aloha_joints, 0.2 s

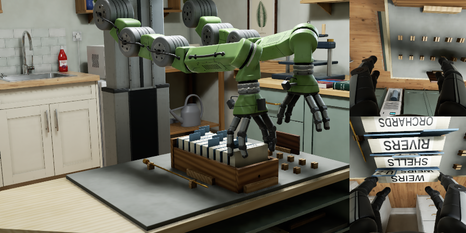R joints -7 55 14 27 145 106 63, 729 -129 120, 14 -1 -99, 1 100 -1, 120, tips 18 -68 146, 18 68 146, -18 49 149, -18 -50 150. L joints -9 58 13 30 137 123 146, 700 105 152, 1 0 -100, -100 -1 -1, 126, tips 18 74 147, 18 -74 146, -18 -74 146, -18 74 146. Torso joints 713. Base. Camera 1606 -1000 446, -81 56 -19, 58 82 -3
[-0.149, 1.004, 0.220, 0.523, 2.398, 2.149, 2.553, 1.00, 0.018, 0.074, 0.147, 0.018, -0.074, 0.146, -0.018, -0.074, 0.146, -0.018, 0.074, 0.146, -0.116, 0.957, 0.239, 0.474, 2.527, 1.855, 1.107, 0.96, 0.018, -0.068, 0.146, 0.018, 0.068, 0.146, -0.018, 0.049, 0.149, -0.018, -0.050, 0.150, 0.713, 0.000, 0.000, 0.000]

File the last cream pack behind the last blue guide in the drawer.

[-0.149, 1.002, 0.222, 0.524, 2.397, 2.151, 2.552, 1.00, 0.018, 0.074, 0.147, 0.018, -0.074, 0.146, -0.018, -0.074, 0.146, -0.018, 0.074, 0.146, -0.115, 0.969, 0.205, 0.469, 2.545, 1.817, 1.124, 0.84, 0.018, -0.065, 0.147, 0.018, 0.063, 0.147, -0.018, 0.049, 0.149, -0.018, -0.050, 0.150, 0.713, 0.000, 0.000, 0.000]
